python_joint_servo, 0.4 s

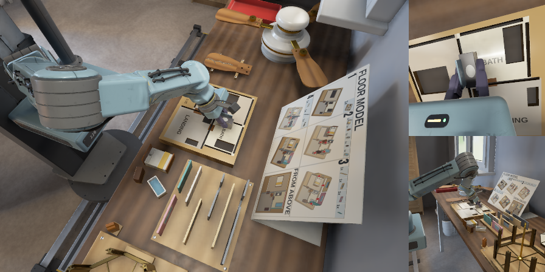R joints 27 61 64 117 -132 65 -96, 606 122 52, 57 0 -82, -1 -100 0, 21. Torso joints 449. Base. Camera 694 -287 688, -18 47 -87, 93 36 0
arm.servo_j([0.479, 1.067, 1.117, 2.035, -2.295, 1.136, -1.680])
arm.gripper.move(0.021)
torso.move(0.449)
base.move(0.000, 0.000, 0.000)

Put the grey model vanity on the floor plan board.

arm.servo_j([0.480, 1.066, 1.116, 2.036, -2.295, 1.134, -1.679])
arm.gripper.move(0.036)
